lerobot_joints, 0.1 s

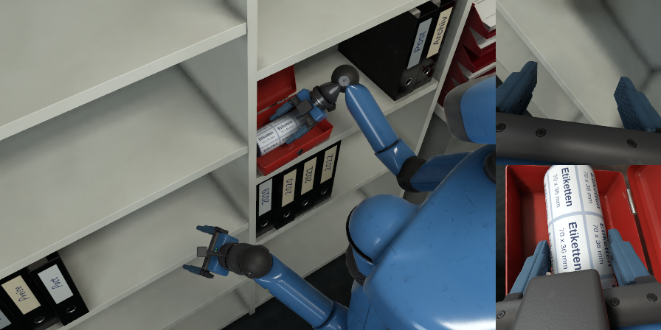R joints -10 33 94 45 -97 -73, 623 38 955, 20 75 -63, 94 4 34, 70. L joints 32 -11 136 9 -70 -163, 463 418 879, 76 31 -56, 57 -74 36, 94. Torso joints 552. Camera -242 708 2214, 51 -33 -79, -55 -84 -1
{"right_j1.pos": -9.8, "right_j2.pos": 33.4, "right_j3.pos": 93.9, "right_j4.pos": 45.5, "right_j5.pos": -97.2, "right_j6.pos": -73.1, "right_grip.pos": 75, "left_j1.pos": 32.1, "left_j2.pos": -10.7, "left_j3.pos": 136.0, "left_j4.pos": 8.7, "left_j5.pos": -70.2, "left_j6.pos": -162.7, "left_grip.pos": 100, "t1.pos": 551.5}

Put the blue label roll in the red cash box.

{"right_j1.pos": -9.7, "right_j2.pos": 32.8, "right_j3.pos": 93.6, "right_j4.pos": 45.5, "right_j5.pos": -96.5, "right_j6.pos": -73.9, "right_grip.pos": 64, "left_j1.pos": 32.2, "left_j2.pos": -10.8, "left_j3.pos": 136.1, "left_j4.pos": 8.8, "left_j5.pos": -70.2, "left_j6.pos": -162.8, "left_grip.pos": 100, "t1.pos": 551.7}
